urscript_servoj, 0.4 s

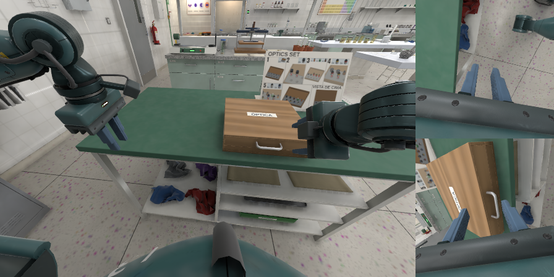R joints 125 61 -108 140 -112 77 -9, 425 -207 941, 67 0 -74, -74 -1 -67, 60. L joints 115 66 -89 125 -72 102 150, 352 258 954, 9 1 -100, -100 2 -9, 24. Torso joints 245. Base. Head 6 40. Camera 114 8 1182, 76 8 -64, 10 -100 0
servoj([2.1732, 1.0728, -1.8861, 2.4398, -1.9503, 1.3467, -0.1604]) # right
rq_move(116) # right
servoj([2.0126, 1.1435, -1.5487, 2.1761, -1.2542, 1.7778, 2.6153]) # left
rq_move(199) # left
set_torso([0.245])
set_base([0.000, 0.000, 0.0000])
set_head([0.0983, 0.6997])

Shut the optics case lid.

servoj([2.2583, 1.1678, -1.8451, 2.3348, -1.7105, 1.3984, -0.4009]) # right
set_base([0.000, 0.000, -0.0001])
